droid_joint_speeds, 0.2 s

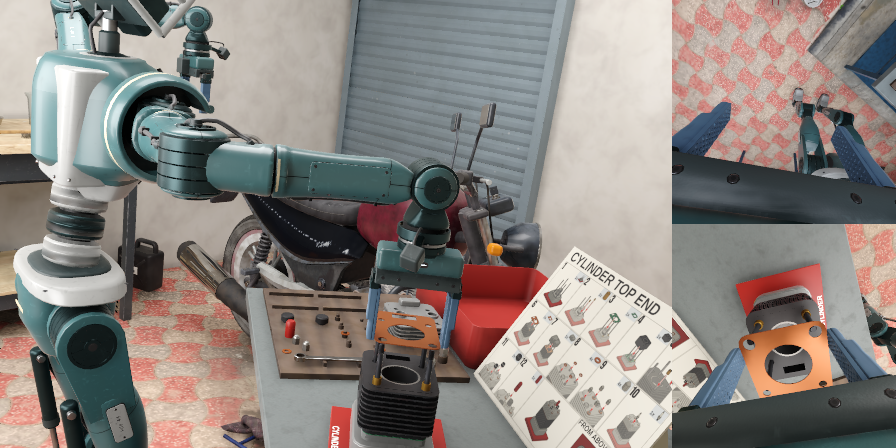R joints 83 108 -83 82 -88 90 -80, 231 -681 209, 0 0 -100, -81 59 0, 89. L joints -9 120 26 112 123 -92 32, 356 348 372, 0 0 -100, 0 -100 0, 110. Torso joints 488. Base. Camera -396 -1345 592, 57 78 -26, 82 -56 12

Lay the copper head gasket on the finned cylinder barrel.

[-0.01, 0.02, -0.05, 0.06, -0.02, -0.09, 0.03, 0.29, 0.00, 0.00, 0.00, 0.00, 0.00, 0.00, 0.00, 0.00, 0.000, 0.000, 0.000, 0.00]
